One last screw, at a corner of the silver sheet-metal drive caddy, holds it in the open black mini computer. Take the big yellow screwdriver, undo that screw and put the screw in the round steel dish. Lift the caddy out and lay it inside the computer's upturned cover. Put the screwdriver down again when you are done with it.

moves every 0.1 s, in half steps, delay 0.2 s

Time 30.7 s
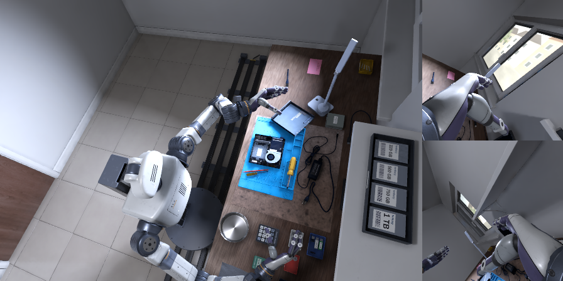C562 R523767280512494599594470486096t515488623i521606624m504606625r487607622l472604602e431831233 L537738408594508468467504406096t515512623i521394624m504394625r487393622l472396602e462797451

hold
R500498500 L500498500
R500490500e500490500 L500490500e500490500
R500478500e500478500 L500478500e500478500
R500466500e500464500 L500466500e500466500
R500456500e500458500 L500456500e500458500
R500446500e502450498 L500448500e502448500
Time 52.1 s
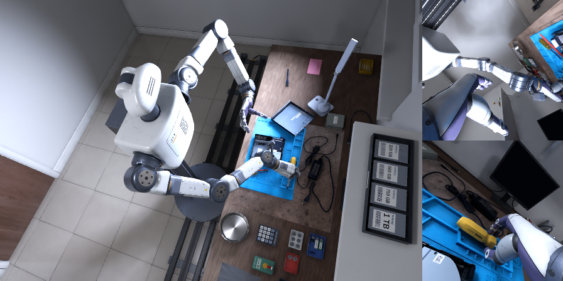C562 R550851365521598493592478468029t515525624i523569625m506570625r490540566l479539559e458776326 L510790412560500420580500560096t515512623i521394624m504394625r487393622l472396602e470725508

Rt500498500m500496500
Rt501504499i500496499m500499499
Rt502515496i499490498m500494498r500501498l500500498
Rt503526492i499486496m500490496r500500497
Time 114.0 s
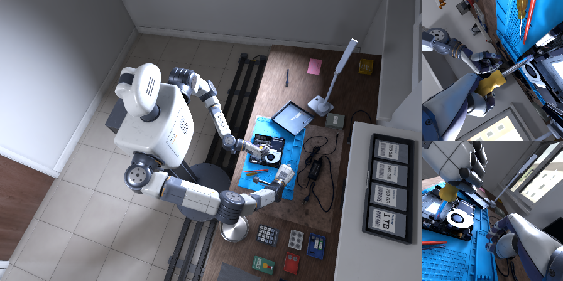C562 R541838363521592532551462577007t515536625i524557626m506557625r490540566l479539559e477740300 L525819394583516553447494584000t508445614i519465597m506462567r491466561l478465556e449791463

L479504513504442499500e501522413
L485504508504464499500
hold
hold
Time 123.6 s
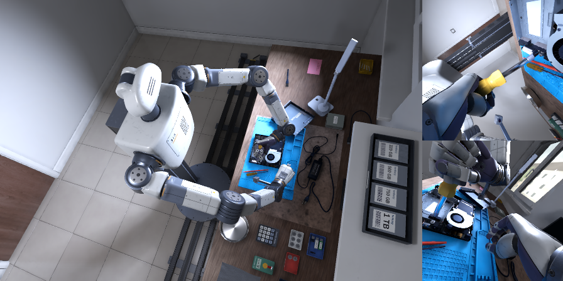C562 R541838363521592532551462577007t515536625i524557626m506557625r490540566l479539559e477740300 L507818373459515410590493457000t508445614i519466596m506462567r491466561l478465556e513745442

L496500501500508500500
hold
hold
L500502498
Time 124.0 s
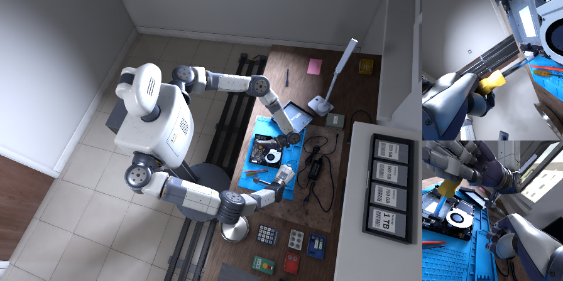C562 R541838363521592532551462577007t515536625i524557626m506557625r490540566l479539559e477740300 L505818373444515418582493443000t508445614i519466596m506462567r491466561l478465556e513747438

L498504498
L498506500
L498508500
L500508500
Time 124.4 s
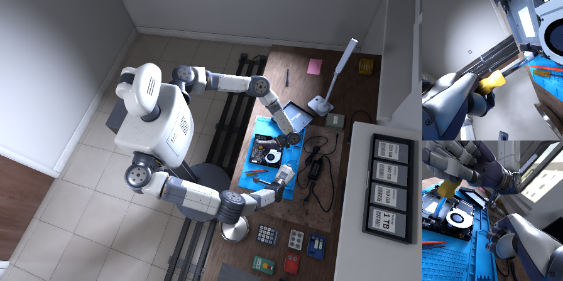C562 R541838363521592532551462577007t515536625i524557626m506557625r490540566l479539559e477740300 L504818373444515418582493443000t508445614i519466596m506462567r491466561l478465556e513748437

L502508500500498500500
L508506497500484500500
L511504495500466500500
L522504495500442500500
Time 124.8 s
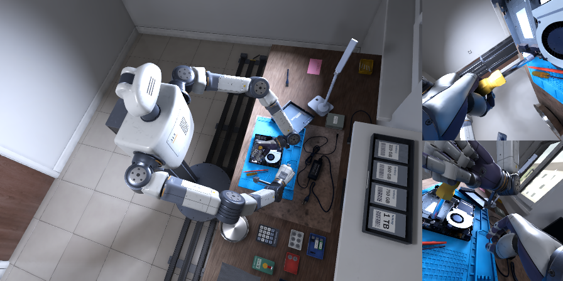C562 R541838363521592532551462577007t515536625i524557626m506557625r490540566l479539559e477740300 L504819373445515418582493443000t508445614i519466596m506462567r491466561l478465556e512749437

L530504494498424500500
L534504500498414500500e467494619
L533504504498412500500
L533504508498412498500
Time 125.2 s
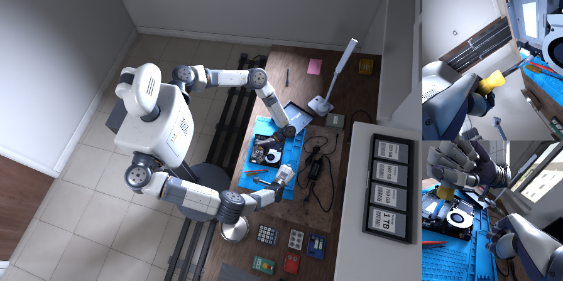C562 R541838363521592532551462577007t515536625i524557626m506557625r490540566l479539559e477740300 L510819371482516403598493481000t508445614i519466596m506462567r491466561l478465556e509747457

L534504512498412498500
L533504518498412498500
L529504523498412498500
L523504525500420498500e409550564
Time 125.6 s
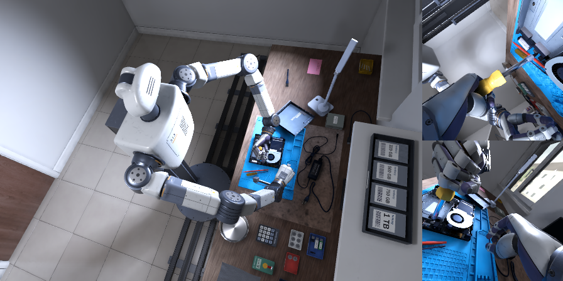C562 R541838363521592532551462577007t515536625i524557626m506557625r490540566l479539559e477740300 L518819371532516407595493531000t508445614i519466596m506462567r491466561l478465556e500748473

L519504526500428498500e413552545
L517504524500434498500e415556529
L511504523500438500500e407564518
L507504523500440498500e400570505
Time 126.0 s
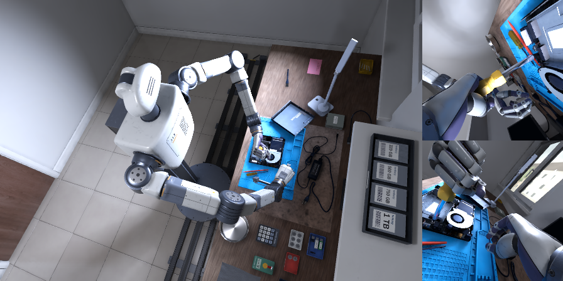C562 R541838363521592532551462577007t515536625i524557626m506557625r490540566l479539559e477740300 L525819377579515441561493579000t508445614i519466596m506462567r491466561l478465556e480759487

L505502526500438498500e400574490
L504502530500430498500e408572475
L502504532502424500500e422572459
L498504532502416500500e430574438
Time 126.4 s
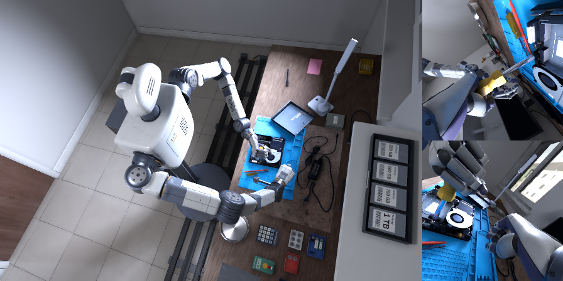C562 R541838363521592532551462577007t515536625i524557626m506557625r490540566l479539559e477740300 L527819383596515477524494597000t508445614i519466596m506462567r491466561l478465556e462773486

L492504533502412500500e431578418
L486504534502412500500e445574402
L482504533504410499500e481560396
L477504529504410499500e512548390
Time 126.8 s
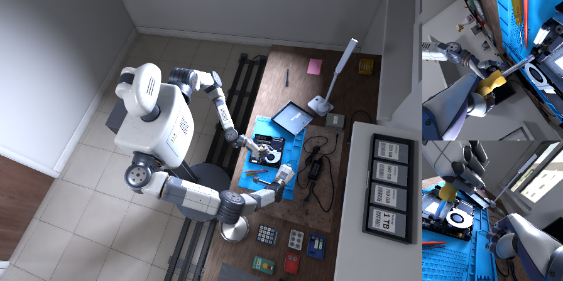C562 R541838363521592532551462577007t515536625i524557626m506557625r490540566l479539559e477740300 L527819391594516531469494595000t508445614i519466596m506462567r491466561l478465556e449787472

L477504523504414499500e518538387
L478504517502430500500e508530402
L481504510502448500500e498520424
L489504507502470500500
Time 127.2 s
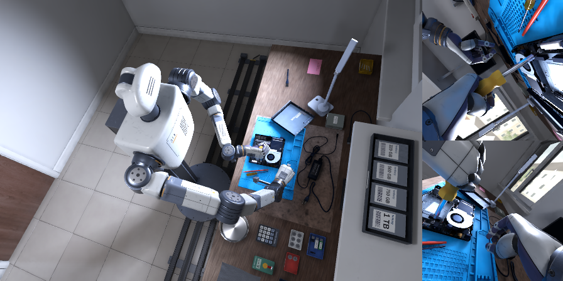C562 R541838363521592532551462577007t515536625i524557626m506557625r490540566l479539559e477740300 L522819398561516577423493563000t508445614i519466596m506462567r491466561l478465556e451795452

hold
hold
L500502500
L500494500e519496504
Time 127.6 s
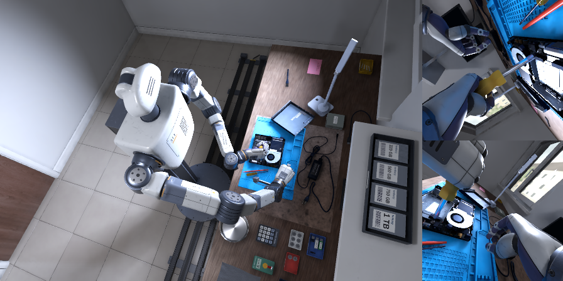C562 R541838363521592532551462577007t515536625i524557626m506557625r490540566l479539559e477740300 L519819400547517587413493548000t508445614i519466596m506462567r491466561l478465556e451796446

L500488500504504499500e534490514
L508486497502520500500e535482538
L515490492500542500500e526476565
L522494485500570500500e531458603
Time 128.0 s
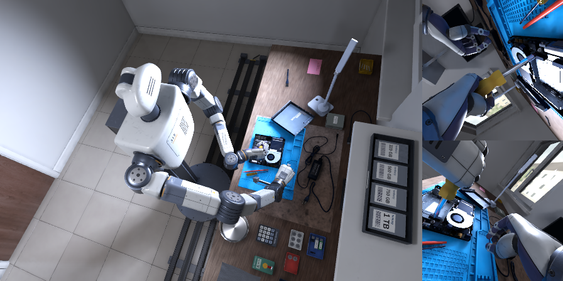C562 R541838363521592532551462577007t515536625i524557626m506557625r490540566l479539559e477740300 L519818399547516587413493549000t508445614i519466596m506462567r491466561l478465556e454795447

L525498477500592500500e544434627
L524500469500604500500e555412634
L520500465498606500500e560398621
L511500460498608500500
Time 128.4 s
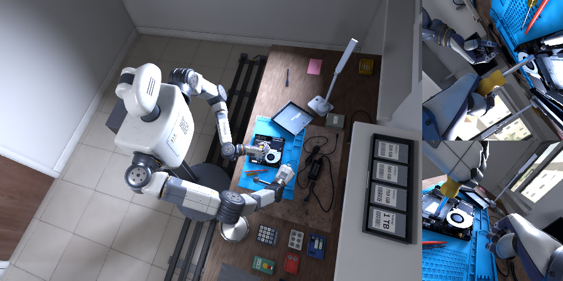C562 R541838363521592532551462577007t515536625i524557626m506557625r490540566l479539559e477740300 L525817394584515553448493585000t508445614i519466596m506462567r491466561l478465556e463783471

L503500461498606500500
L496502466500594502500e555414550
L495502472502578502500e567422522
L495502474502568502500e579426500
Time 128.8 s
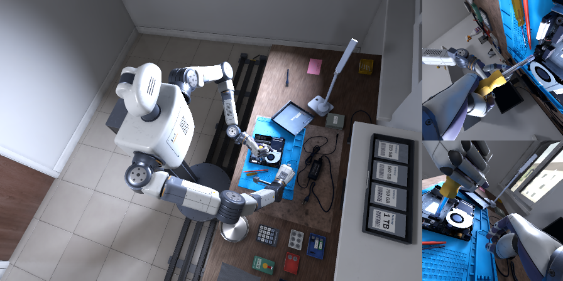C562 R541838363521592532551462577007t515536625i524557626m506557625r490540566l479539559e477740300 L527817384598514486515494599000t508445614i519466596m506462567r491466561l478465556e474765487

L493502477502566502500e585428483
L489502479500568502500e585432469
L487500479500570502500e587434455
L481500478500578500500e590438434
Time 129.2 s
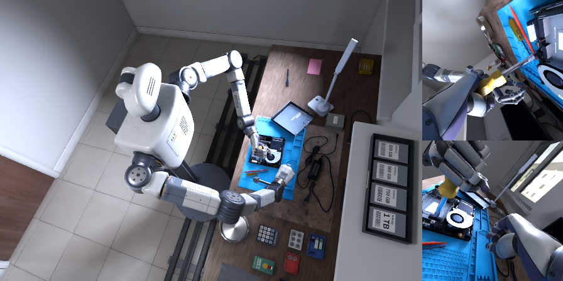C562 R541838363521592532551462577007t515536625i524557626m506557625r490540566l479539559e477740300 L525817378584515448553493584000t508445614i519466596m506462567r491466561l478465556e485754486

L473500475500590500500e588448412
L467500480502602502500e580464395
L464500484504606501500e564488387
L461500493504608499500e548512383
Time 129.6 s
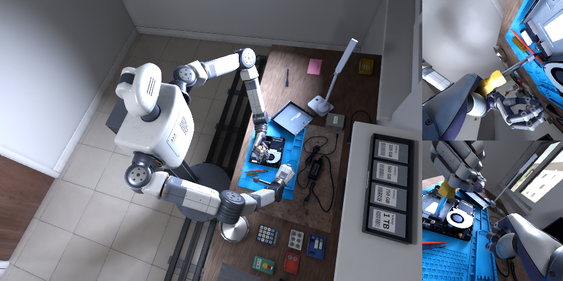C562 R541838363521592532551462577007t515536625i524557626m506557625r490540566l479539559e477740300 L519817373541514410591493540000t508445614i519466596m506462567r491466561l478465556e505742470

L458500499502610500500e536524368
L464500505502598502500e522526374
L472500505502578502500e511526394
L482500504502550500500e503518431
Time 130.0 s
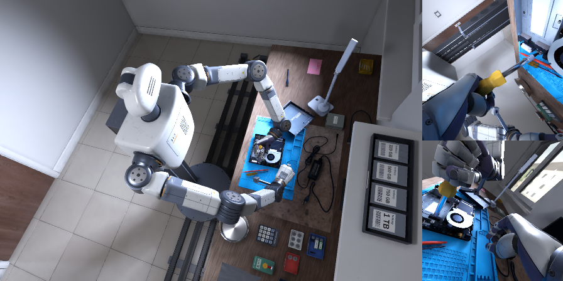C562 R541838363521592532551462577007t515536625i524557626m506557625r490540566l479539559e477740300 L510818372480515403597492479000t508445614i519466596m506462567r491466561l478465556e512744453

L490498501500526500500e499508464
hold
hold
hold
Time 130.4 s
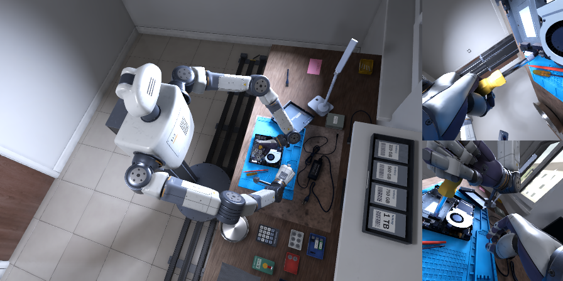C562 R541838363521592532551462577007t515536625i524557626m506557625r490540566l479539559e477740300 L505818373445516418582493443000t508445614i519466596m506462567r491466561l478465556e513747438

L500502498
L498504500
L498506500
L500508500
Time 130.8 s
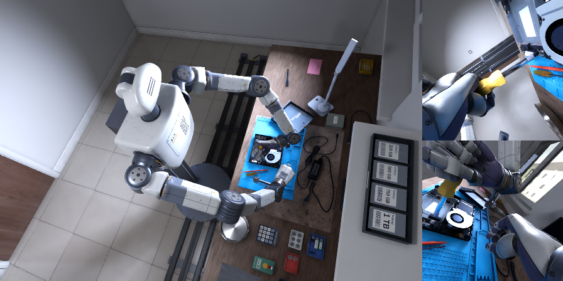C562 R541838363521592532551462577007t515536625i524557626m506557625r490540566l479539559e477740300 L505818373444515419582493443000t508445614i519466596m506462567r491466561l478465556e513748437

L500508500
L502508500500498500500
L506506497502484500500
L511506495500466500500
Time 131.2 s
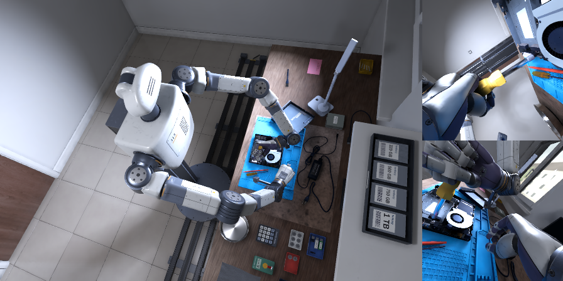C562 R541838363521592532551462577007t515536625i524557626m506557625r490540566l479539559e477740300 L504819373444515419582493443000t508445614i519466596m506462567r491466561l478465556e513749437

L522504495500442500500
L530504496498424500500
L534504500498414500500e467494621
L535504504498412498500e456498618
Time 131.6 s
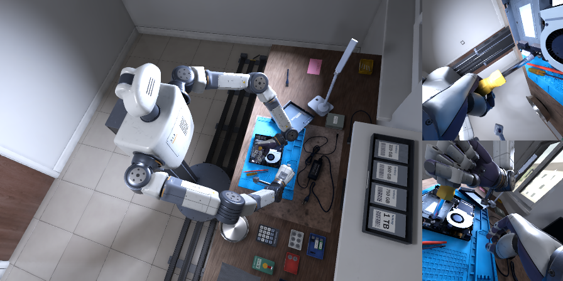C562 R541838363521592532551462577007t515536625i524557626m506557625r490540566l479539559e477740300 L507819371462517409592493460000t508445614i519466596m506462567r491466561l478465556e512748445

L533504508498412498500e444506612
L534504512498412498500e432518603
L533504518498410498500e421530593
L529504523498412498500
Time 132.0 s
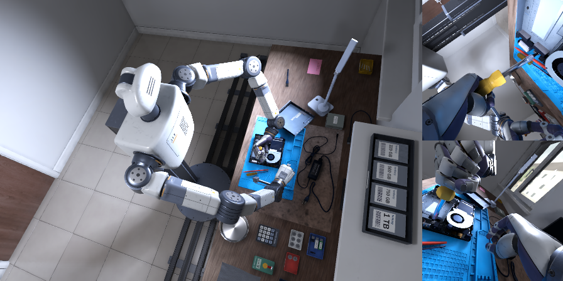C562 R541838363521592532551462577007t515536625i524557626m506557625r490540566l479539559e477740300 L516819371518516403598493517000t508445614i519466596m506462567r491466561l478465556e504747468

L523504525500420498500
L519504526500428498500e409556546
L515504524500434498500e413558529
L511504523500438498500e411562517
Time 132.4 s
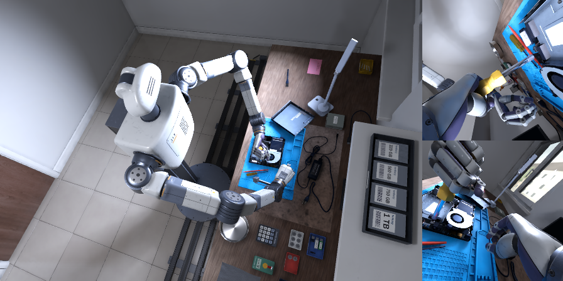C562 R541838363521592532551462577007t515536625i524557626m506557625r490540566l479539559e477740300 L523819375568516428573493568000t508445614i519466596m506462567r491466561l478465556e488754484

L507504523500440498500e402570506
L505502526500438498500e400572492
L504502530500432498500e410572475
L502504532502422498500e422572457
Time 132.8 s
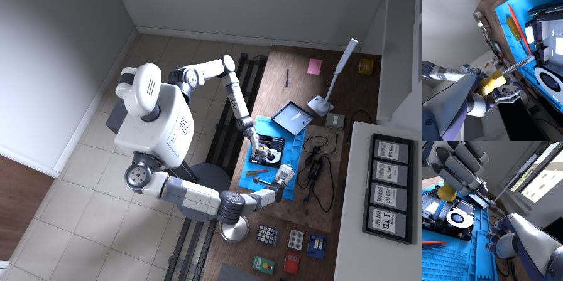C562 R541838363521592532551462577007t515536625i524557626m506557625r490540566l479539559e477740300 L527819381593516467534494594000t508445614i519466596m506462567r491466561l478465556e466769487

L498504534502416500500
L492504535502412500500
L486504534502412500500e443576402
L482504533502410500500e481562396
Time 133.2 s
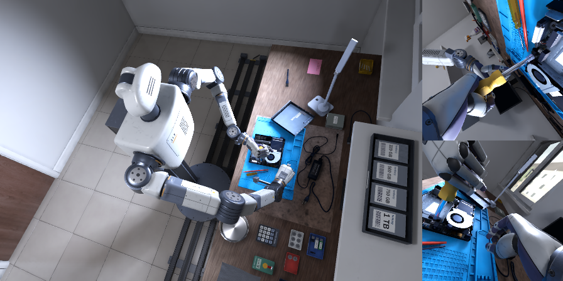C562 R541838363521592532551462577007t515536625i524557626m506557625r490540566l479539559e477740300 L527819389597516517484494598000t508445614i519466596m506462567r491466561l478465556e452783477

L477504529504410499500e512548390
L477504523504416499500e518538389
L478504517504430501500e508530400
L481504510502448500500e498520424
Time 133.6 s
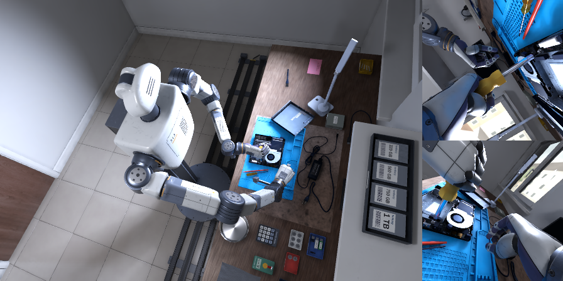C562 R541838363521592532551462577007t515536625i524557626m506557625r490540566l479539559e477740300 L523819397571516569431494572000t508445614i519466596m506462567r491466561l478465556e451793456

L489504507504470499500
hold
hold
L500502502
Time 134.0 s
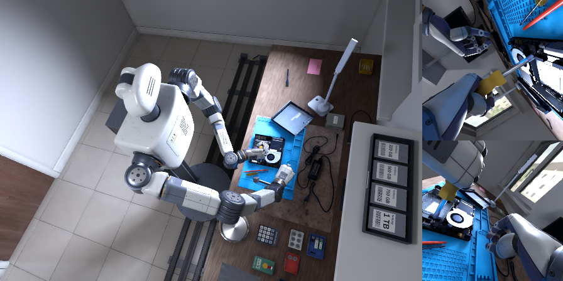C562 R541838363521592532551462577007t515536625i524557626m506557625r490540566l479539559e477740300 L519819399547516587413494549000t508445614i519466596m506462567r491466561l478465556e451796446

L500496500e517496506
L500488500502504500500e532490514
L508486497502520500500e535482538
L515490494500542500500e529474567
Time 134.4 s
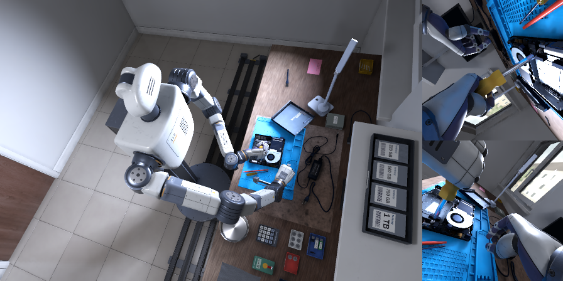C562 R541838363521592532551462577007t515536625i524557626m506557625r490540566l479539559e477740300 L519819400547516587413493548000t508445614i519466596m506462567r491466561l478465556e452796447

L522496485500570500500
L525498477500592500500
L524498469500604500500
L520500465500606500500
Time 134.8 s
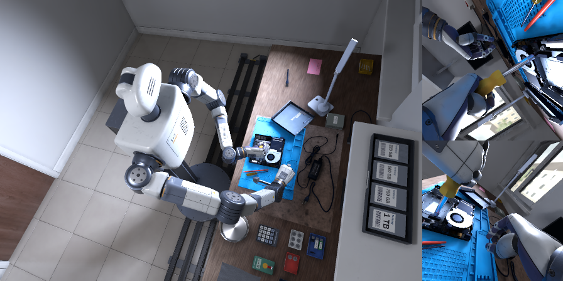C562 R541838363521592532551462577007t515536625i524557626m506557625r490540566l479539559e477740300 L523817397568515572428493569000t508445614i519466596m506462567r491466561l478465556e458791458

L511500460498608500500
L505498459498606500500
L496500466500592502500e559412549
L493502473502578502500e569420521
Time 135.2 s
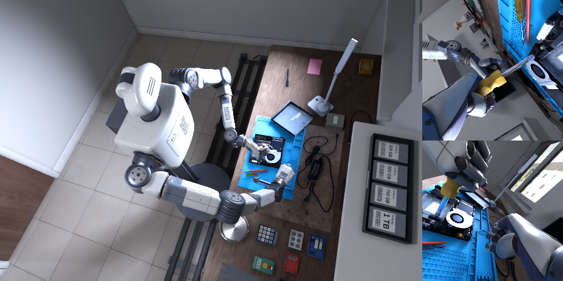C562 R541838363521592532551462577007t515536625i524557626m506557625r490540566l479539559e477740300 L528817388598514511490493599000t508445614i519466596m506462567r491466561l478465556e469773481

L493502477502568502500e581424500
L495502476502566502500e585428483
L491502477500568502500e585432469
L487500477500570502500e587436453
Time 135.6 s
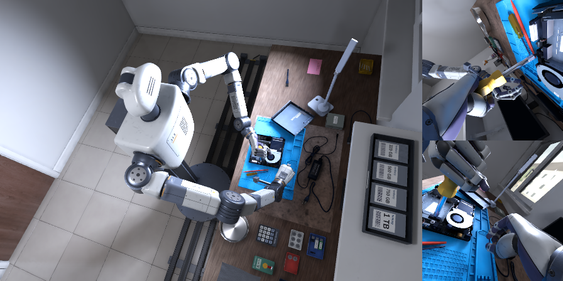C562 R541838363521592532551462577007t515536625i524557626m506557625r490540566l479539559e477740300 L526817379587514453548493587000t508445614i519466596m506462567r491466561l478465556e485754486

L479500478500578502500
L473500477500590502500
L467500480502602502500
L464500484504608499500e564486387
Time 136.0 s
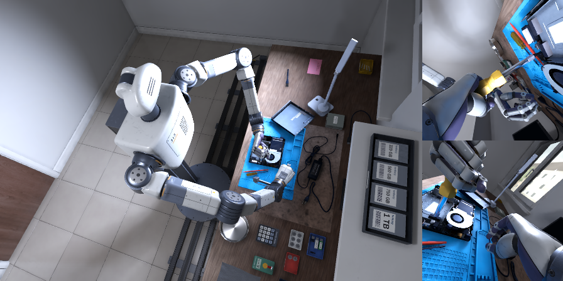C562 R541838363521592532551462577007t515536625i524557626m506557625r490540566l479539559e477740300 L521817374555514418583493555000t508445614i519466596m506462567r491466561l478465556e502743475

L461500493504608499500e546514383
L458502499502608502500e532526371
L462500505502598502500e524528372
L472500505502580500500e511526394
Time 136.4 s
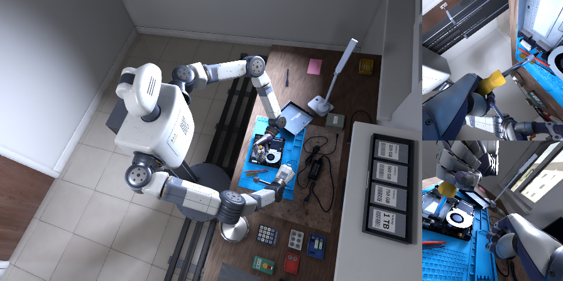C562 R541838363521592532551462577007t515536625i524557626m506557625r490540566l479539559e477740300 L511818371489515402599492488000t508445614i519466596m506462567r491466561l478465556e512743453

L482498504502552500500
hold
hold
hold
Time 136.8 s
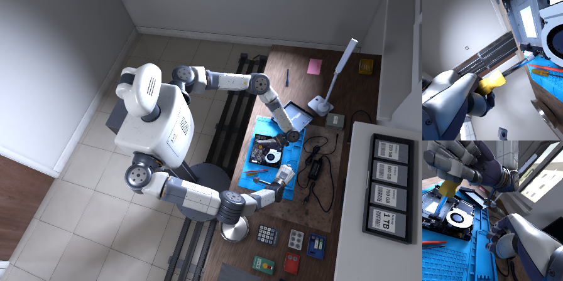C562 R541838363521592532551462577007t515536625i524557626m506557625r490540566l479539559e477740300 L505818373445516418582493444000t508445614i519466596m506462567r491466561l478465556e513747438

hold
L500502498
L499506496
L498508498
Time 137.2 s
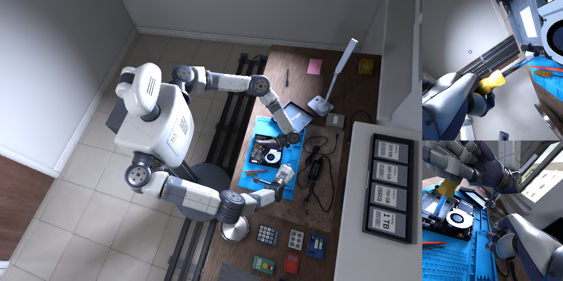C562 R541838363521592532551462577007t515536625i524557626m506557625r490540566l479539559e477740300 L504817373444516418582493443000t508445614i519466596m506462567r491466561l478465556e513747438

L498508500
L500508500
L502508498500498500500
L506506497500484500500
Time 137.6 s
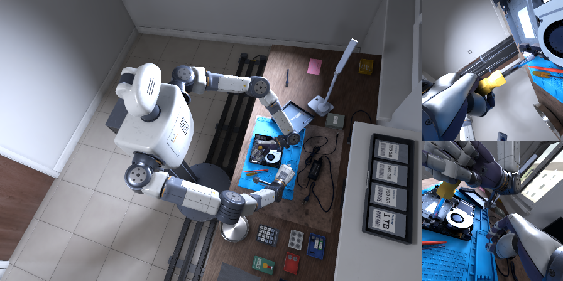C562 R541838363521592532551462577007t515536625i524557626m506557625r490540566l479539559e477740300 L504819373444516418582493443000t508445614i519466596m506462567r491466561l478465556e513748437

L511506495500466500500
L522506495498442500500
L530506494498426500500
L534504500498414498500
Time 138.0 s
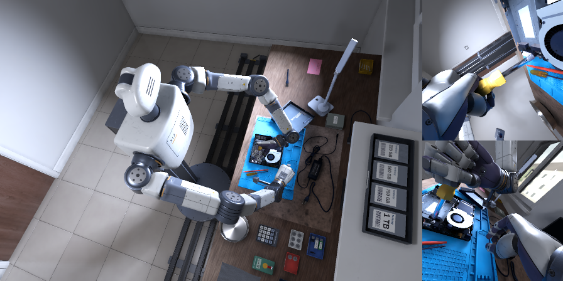C562 R541838363521592532551462577007t515536625i524557626m506557625r490540566l479539559e477740300 L506819372453517413587494452000t508445614i519466596m506462567r491466561l478465556e512748441

L535504504498412498500e456500616
L535504508496410499500e445506610
L534504510496412499500
L532504516498412498500
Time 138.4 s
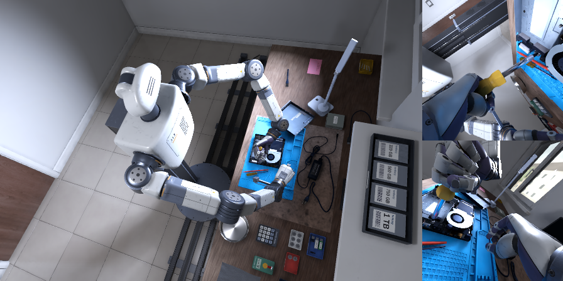C562 R541838363521592532551462577007t515536625i524557626m506557625r490540566l479539559e477740300 L513819370504517402600493503000t508445614i519466596m506462567r491466561l478465556e507747463

L529504523498414498500
L523504525498420498500e405554564
L519504526500428498500e409556546
L515504524500436498500e411560529
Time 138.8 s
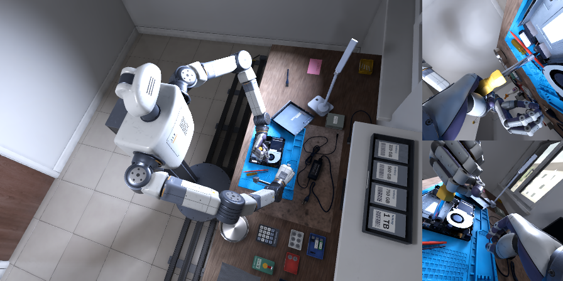C562 R541838363521592532551462577007t515536625i524557626m506557625r490540566l479539559e477740300 L523819374563516424577493563000t508445614i519466596m506462567r491466561l478465556e488754484

L511504523500438498500e407566518
L507504523500440498500e400572505
L505504526502438498500e398574491
L504504530502430498500e406572476
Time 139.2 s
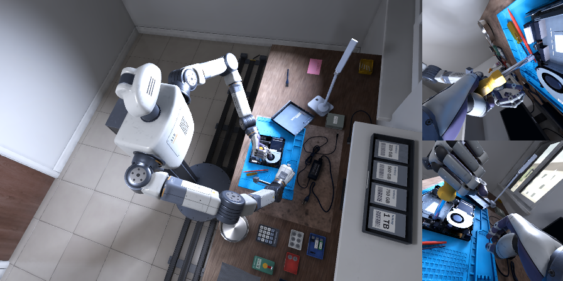C562 R541838363521592532551462577007t515536625i524557626m506557625r490540566l479539559e477740300 L526819379587516454548494588000t508445614i519466596m506462567r491466561l478465556e476763488

L502504532502424498500
L498504534502416498500
L492506535502414500500
L486506534502412500500e448572404
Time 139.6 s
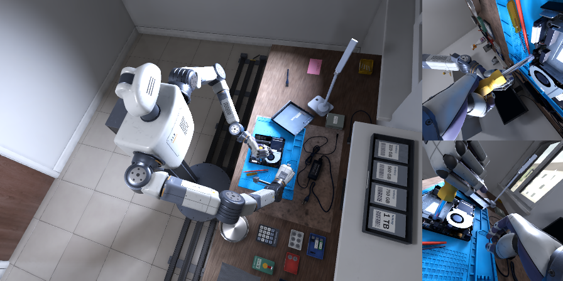C562 R541838363521592532551462577007t515536625i524557626m506557625r490540566l479539559e477740300 L528819387599516503498494600000t508445614i519466596m506462567r491466561l478465556e455780480

L482506533504412499500e487558397
L477504529504410499500e516548389
L477504523504416499500e518540387
L478504517504430499500t505479488m499497495r498496497l500496498e506530401
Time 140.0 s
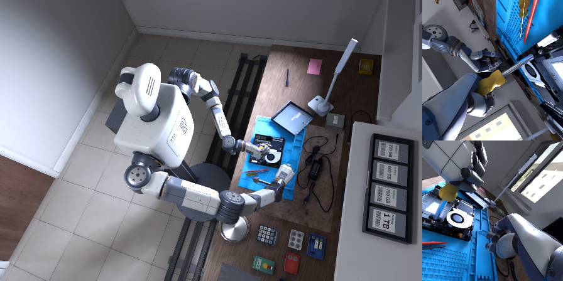C562 R541837363521592532551462577007t515536625i524557626m506557625r490540566l479539559e477740300 L525819394584517551449494586000t508445614i519466596m506462567r491466561l478465556e449789467

L479504511504448499500t505479487m498497493e498520424
L487504508504472499500m498498492
Lm498499490r500496496l501496497
L500502502504498501500m499499490r501496496l502496496
